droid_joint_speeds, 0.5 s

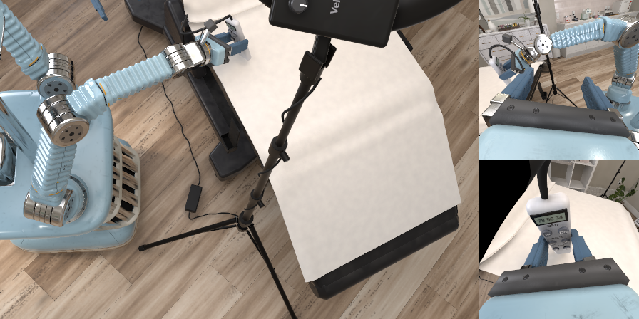R joints -72 40 -45 78 25 17 144, 609 194 903, 77 51 -39, 63 -70 32, 45. L joints 7 -31 -18 112 55 89 72, 293 258 981, 43 -89 -13, -87 -38 -30, 94. Torso joints 248. Camera 449 -606 2181, 11 33 -94, 99 -7 9

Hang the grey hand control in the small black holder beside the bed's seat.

[-0.43, -0.25, -0.47, 0.31, -0.08, 0.32, 0.35, 0.62, 0.00, 0.00, 0.00, 0.00, 0.00, 0.00, 0.00, 0.00, 0.000]
